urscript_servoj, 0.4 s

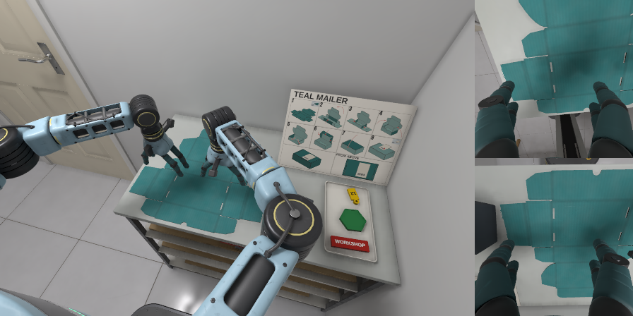R joints 87 31 -90 77 87 -87 -44, 561 -157 931, 2 1 -100, 0 100 1, 112, tips 19 -66 131, 19 66 131, -19 66 131, -19 -66 131. L joints 87 13 -90 65 87 -88 134, 556 44 926, 0 0 -100, -14 -99 0, 112, tips 19 66 131, 19 -66 131, -19 -66 131, -19 66 131. Torso joints 687. Base. Camera 148 -316 1548, 61 17 -78, 25 -97 -1
servoj([1.5211, 0.5483, -1.5643, 1.3401, 1.5223, -1.5186, -0.7738]) # right
rq_move(0) # right
set_thumb([0.019, -0.066, 0.131]) # right
set_index([0.019, 0.066, 0.131]) # right
set_middle([-0.019, 0.066, 0.131]) # right
set_ring([-0.019, -0.066, 0.131]) # right
servoj([1.5107, 0.2199, -1.5627, 1.1320, 1.5162, -1.5354, 2.3470]) # left
rq_move(0) # left
set_thumb([0.019, 0.066, 0.131]) # left
set_index([0.019, -0.066, 0.131]) # left
set_middle([-0.019, -0.066, 0.131]) # left
set_ring([-0.019, 0.066, 0.131]) # left
set_torso([0.687])
set_base([0.000, 0.000, 0.0000])

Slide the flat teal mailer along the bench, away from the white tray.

servoj([1.5110, 0.5366, -1.5680, 1.3258, 1.5295, -1.5297, -0.7825]) # right
